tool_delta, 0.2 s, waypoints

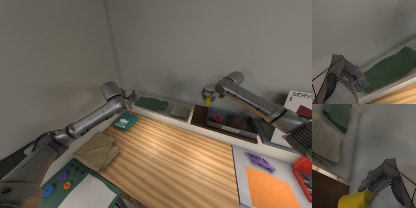R 382 406 641, 31 91 26, -65 0 76, 33, tips 14 26 134, 25 75 136, 7 75 135, -11 47 60. L -154 398 570, 6 97 25, -21 26 -94, 45, tips 14 -20 134, 25 -81 135, 6 -81 135, -11 -82 132. Base. Head 8 35. Camera 860, 0 58 82, 100 0 0

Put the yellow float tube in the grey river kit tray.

R495480502500500500485t500514497i499492498m500493498r500500500 L500500500500500500499t500500500i500500500m500499500 E500500
